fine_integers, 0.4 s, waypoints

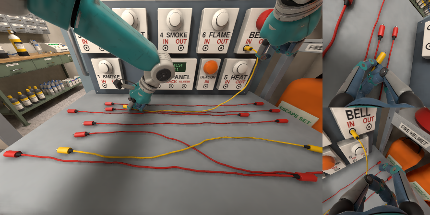R 501 -314 221, 58 -55 -60, -81 -34 -47, 0, tips 0 23 79, 17 0 124, 0 -5 96, -17 0 123. L 541 123 15, 25 58 -78, 28 72 63, 0, tips 0 -24 79, 7 0 124, 0 6 96, -9 0 125. Base. Head 0 32. Camera 166 0 245, 85 0 -53, 0 -100 0
50123,-31416,22065,21221,-17637,13750,0,0,2336,7935,1667,0,12366,0,-548,9619,-1661,0,12333,54065,12281,1451,5344,27858,9799,0,0,-2351,7947,721,0,12448,0,552,9599,-876,0,12458,0,0,0,-3,5564

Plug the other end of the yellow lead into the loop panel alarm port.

50138,-31418,22057,21222,-17636,13746,0,0,2341,8538,1740,0,12295,0,-1132,8661,-1684,0,12339,54057,12293,1582,5344,27857,9791,0,0,-2354,8352,-253,0,11943,0,1178,8596,-299,0,12148,-16,-2,5,-3,5554
